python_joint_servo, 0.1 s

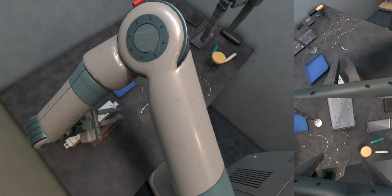R joints 118 34 -89 99 -64 103 -111, 551 -157 303, 0 0 -100, 0 -100 0, 128. L joints 117 -10 127 115 -103 -98 -20, 502 274 92, 5 -72 -70, -94 20 -27, 22. Torso joints 582. Camera 334 293 644, 30 -26 -92, -48 -87 9
right.servo_j([2.064, 0.585, -1.545, 1.726, -1.111, 1.791, -1.944])
right.gripper.move(0.128)
left.servo_j([2.044, -0.183, 2.211, 2.014, -1.795, -1.711, -0.349])
left.gripper.move(0.022)
torso.move(0.582)

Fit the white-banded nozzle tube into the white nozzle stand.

right.servo_j([2.065, 0.585, -1.546, 1.726, -1.112, 1.791, -1.944])
left.servo_j([2.026, -0.227, 2.345, 2.170, -1.603, -1.723, -0.128])
